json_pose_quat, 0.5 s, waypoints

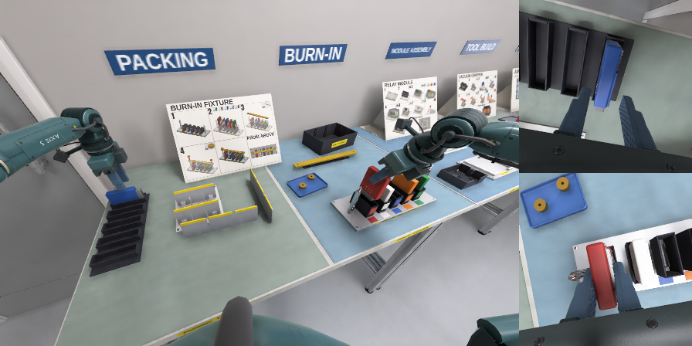R 483 -387 148, 40 11 -91, 26 -97 0, 21. L 602 386 94, 0 -2 -100, 97 25 0, 36. Base. Camera 115 -8 483, 78 -8 -62, -10 -100 0
{"right": {"position": [0.483, -0.387, 0.148], "rotation": [0.029, -0.969, -0.125, -0.212], "gripper": 0.021}, "left": {"position": [0.602, 0.386, 0.094], "rotation": [0.006, 0.611, 0.791, -0.006], "gripper": 0.036}, "base": [0.000, 0.000, 0.000]}

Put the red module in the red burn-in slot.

{"right": {"position": [0.484, -0.385, 0.116], "rotation": [0.030, -0.970, -0.125, -0.208], "gripper": 0.008}, "left": {"position": [0.602, 0.385, 0.062], "rotation": [0.006, 0.612, 0.791, -0.003]}}
